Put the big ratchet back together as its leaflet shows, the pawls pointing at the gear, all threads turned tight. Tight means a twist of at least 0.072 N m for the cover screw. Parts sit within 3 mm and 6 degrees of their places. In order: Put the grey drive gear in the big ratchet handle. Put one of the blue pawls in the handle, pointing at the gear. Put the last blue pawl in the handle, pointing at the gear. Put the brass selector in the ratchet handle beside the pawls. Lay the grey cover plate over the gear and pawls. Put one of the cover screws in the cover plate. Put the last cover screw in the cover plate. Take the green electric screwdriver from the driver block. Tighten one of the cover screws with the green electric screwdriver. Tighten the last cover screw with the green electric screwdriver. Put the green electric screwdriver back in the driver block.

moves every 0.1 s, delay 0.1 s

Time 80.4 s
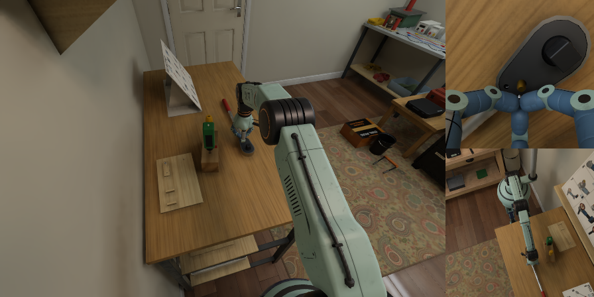C547 R519666417500600500414500449003t500491632i508504632m492505632e533572337 E484548

R500505500
hold
R500500500
hold
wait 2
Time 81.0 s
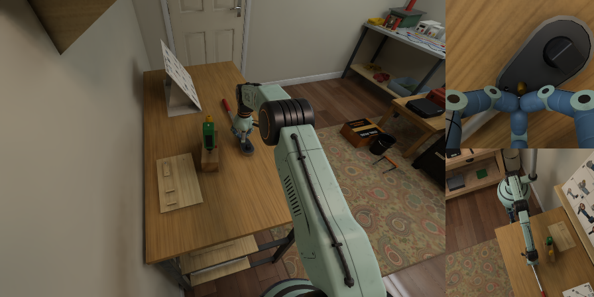C547 R519667417500600500414500449003t500490632i508504632m491504632e533573337 E484548

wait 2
Rt500504497i496498497m505497496
R500499500t500501499i498499499m502499499
Rt500499500i501501500m499501500
R500498500t500497500i503502500m497502500
Rt500494500i505503500m495503500
Ri505503500m495503500
hold
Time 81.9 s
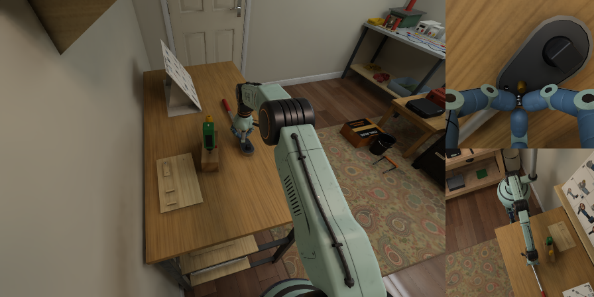C547 R519666417500600500414500449012t500485632i512507632m487507632e533573337 E484548

hold
R500490500t500499500
R501481499
R504475491503499500500
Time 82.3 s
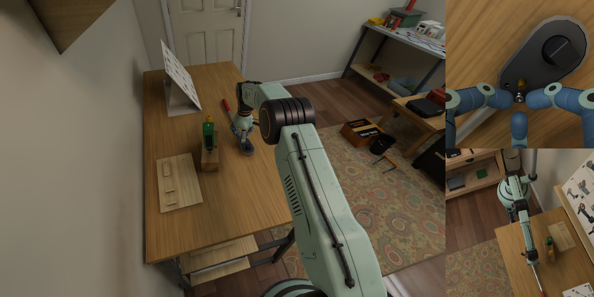C547 R519663417500600500414500449016t500484632i514508632m486508632e533572337 E484548

R507476481506498500500
R512479469510497501500
R516486459513496501500
R513489453515496501500
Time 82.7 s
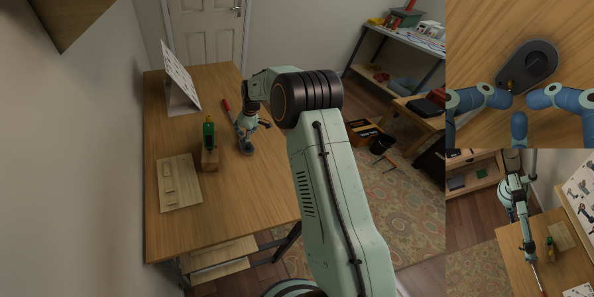C547 R523655408499599512416505447016t500484632i514508632m486508632e535552328 E484548

R506491449515496501500
R494494449509495501500
R482497451501494500500
R472499454497495500500
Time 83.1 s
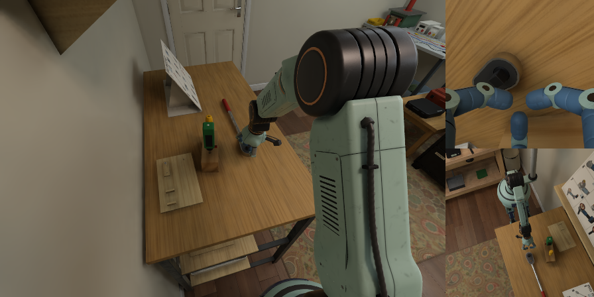C547 R524651387495595530419514442016t500484632i514508632m486508632e537530311 E484548

R465500457496495500500
R463500458496495501500
R462500458496495501500
R462501460496495501500
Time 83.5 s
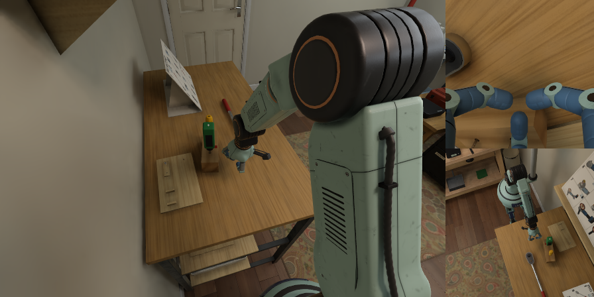C547 R509650367493597525424511436016t500483632i514508632m486508632e532524301 E484548

R461501462496495501500
R455502469495494501500
R450502481495493500500
R448504498495494499500
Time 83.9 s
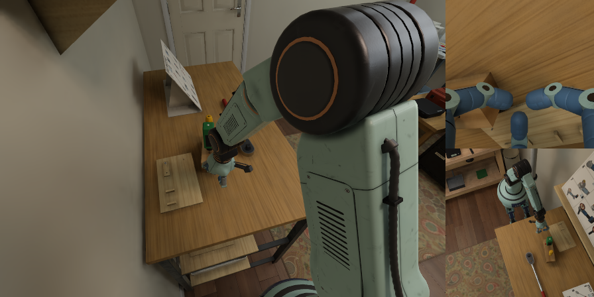C547 R491651353491598519429507429016t500483632i514508632m486508632e526522295 E484548

R448505513495494497500
R450506523495495497500
R452506528495495497500
R453506531496495498500
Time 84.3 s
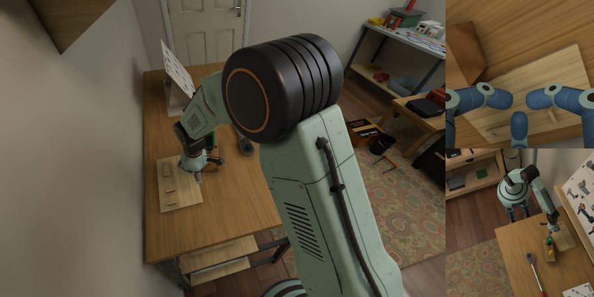C547 R467653360495599510437504423016t500483632i514508632m486508632e511534303 E484548

R453506532496495498500
R455505531496495498500
R455505532497495498500
R457506531497496498500
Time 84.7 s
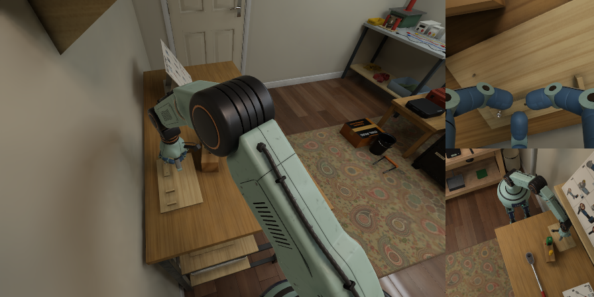C547 R447655373499600503443502418016t500483632i514508632m486508632e498554313 E484548

R461507527497496499500
R473511519498497500500
R486516510500499500500
R495513504
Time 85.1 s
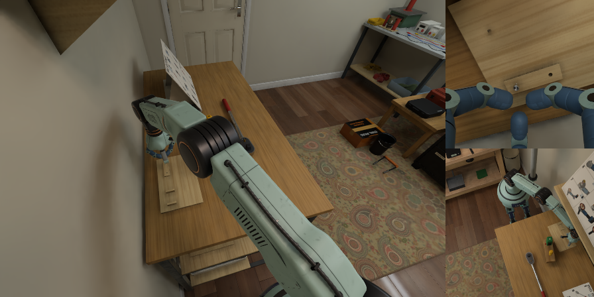C547 R435660380501600499446499416016t500483632i514508632m486508632e491573318 E484548

hold
R499500501
hold
hold
R500506501
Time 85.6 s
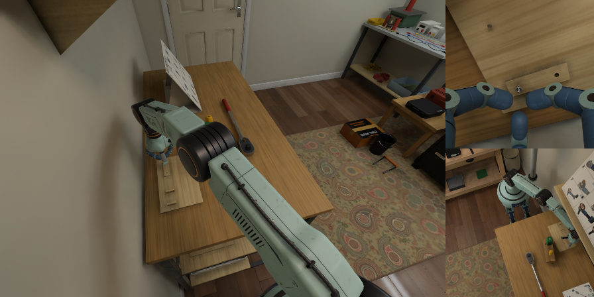C547 R434662381500600500446500416016t500483632i514508632m486508632e490577318 E484548

R500514501
R500518501500500501500
R500516500
R500509500
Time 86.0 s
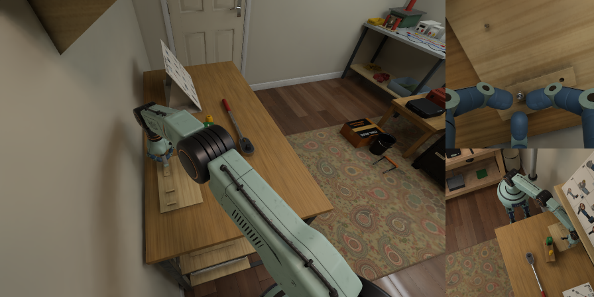C547 R434667381500600500446500416016t500483632i514508632m486508632e489580319 E484548

R500504500
hold
hold
Rt500502500i498499500m502499500
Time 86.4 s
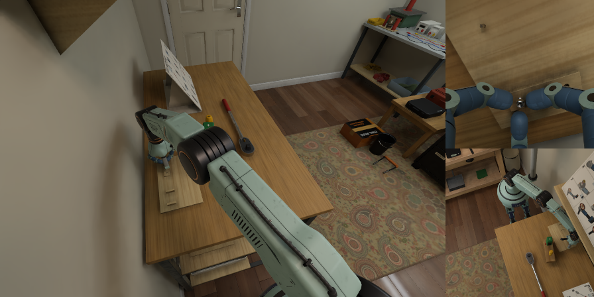C547 R434669381499600500446500416016t500484632i514508632m486508632e489581319 E484548

Rt500505500i496498500m504498500
hold
Rt500504500i496498500m504498500
Rt500504500i496498500m504498500
Rt500504500i496498500m504498500
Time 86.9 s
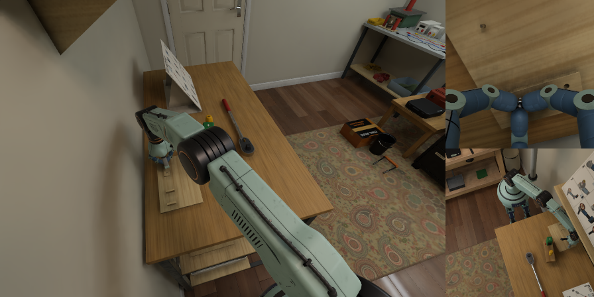C547 R434669381499600500446500416005t500489632i509505632m490505632e489581319 E484548

Rt500504500i498499500m502499500
Rt500501499i498499498m502499498
Rt500502498i496497496m505497496
hold
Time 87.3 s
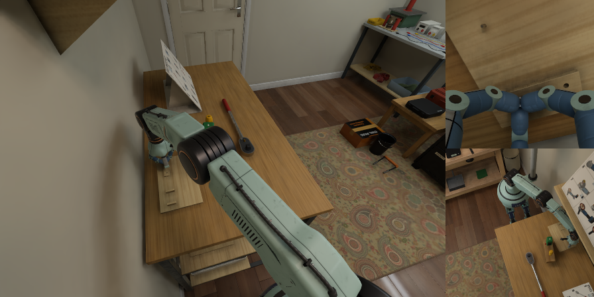C547 R434669381499600500446500416003t500491633i508505633m491505633e489581319 E484548

Rt500502498
Ri495497497
Rt500503497i494497496m506497496
R500500500t500504497i493497495
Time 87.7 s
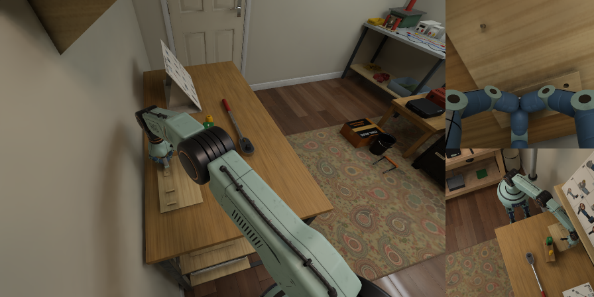C547 R434669381499600500446500416003t500490632i508504632m491505632e489581319 E484548

R500494500
R500484500
R503472499
R507465496501500499500
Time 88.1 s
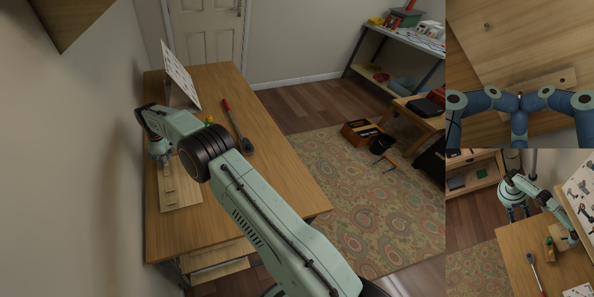C547 R435663381500600500446500416003t500490632i508504632m491505632e490576319 E484548

R517465489
R531469480
R540471475
R542473474
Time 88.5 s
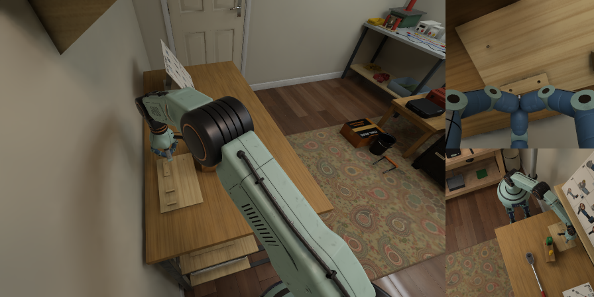C547 R444651375500600501446501416003t500490632i508504632m491505632e495559315 E484548

R542474474
R542474474
R544474477
R545477481
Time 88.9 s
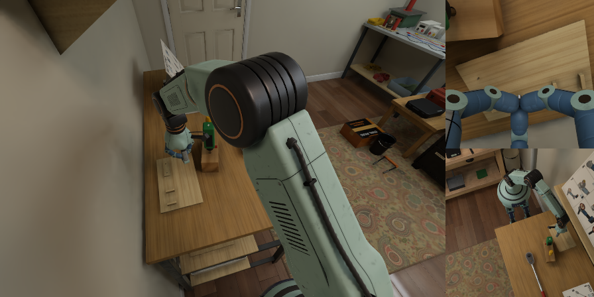C547 R463639364500600501446501416003t500490632i508504632m491505632e508537305 E484548

R549480488
R552485496
R553490505
R553494513
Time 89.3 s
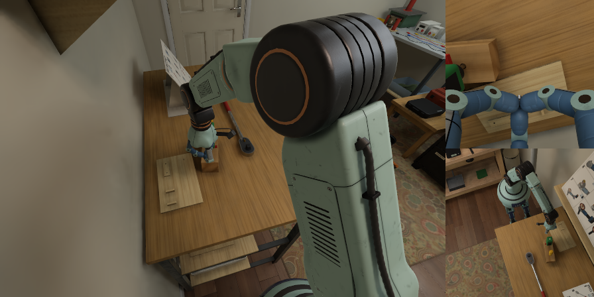C547 R487631361500600501446501416003t500490632i508504632m491505632e524523297 E484548

R550500521
R548505527
R543510533
R536514538
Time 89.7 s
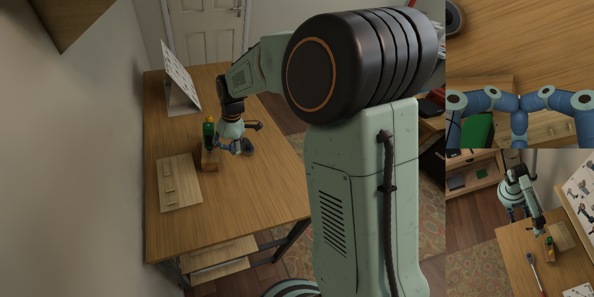C547 R508633372500600500446500416003t500490632i508504632m491505632e531525302 E484548

R529520543
R521523546
R516525547
R513527548
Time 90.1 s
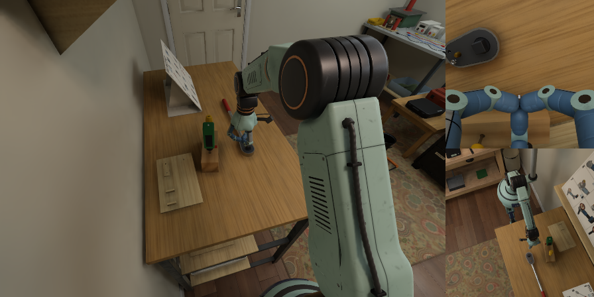C547 R517640389500600500446500416003t500490632i508504632m491505632e533534313 E484548

R511527547
R511526547501499500500
R510526544
R509526538501500500500
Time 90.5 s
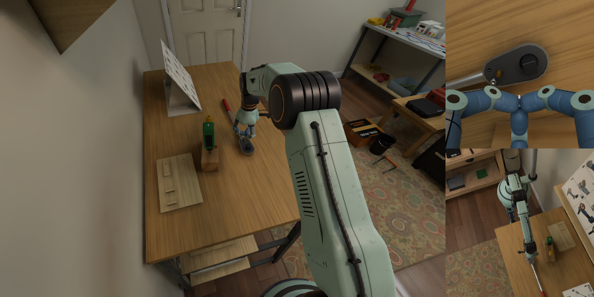C547 R523653411500600499447500415003t500490632i508504632m491505632e535559332 E484548

R505524526
R502522513
R500515504
R500507501
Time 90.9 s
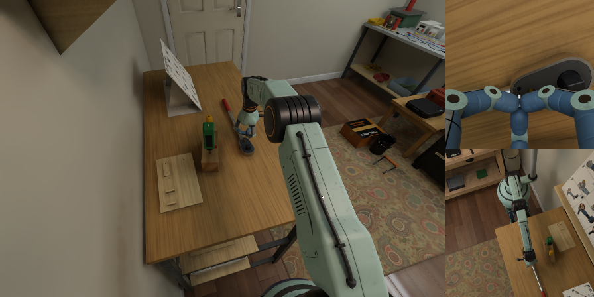C547 R524662418500600500447500415003t500490632i508504632m491505632e536571337 E484548

hold
hold
hold
R499501500
R499503499
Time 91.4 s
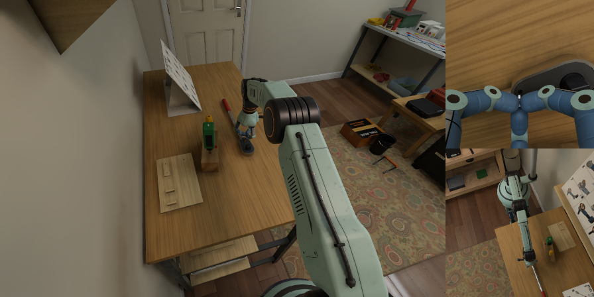C547 R524662418500600500447500415003t500490632i508504632m491505632e536572337 E484548

R499505499
R500505500
R500504500
R500504500
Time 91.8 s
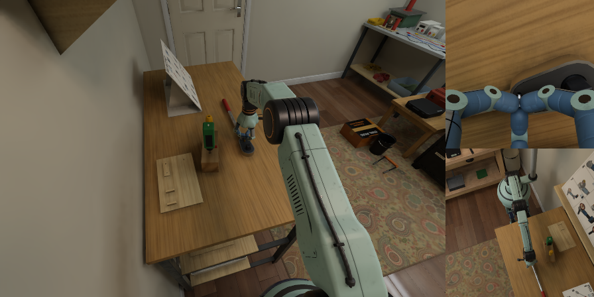C547 R524665418500600500447500415003t500490632i508504632m491505632e535572337 E484548

R500504500
R500505500
R500505500
R500505500
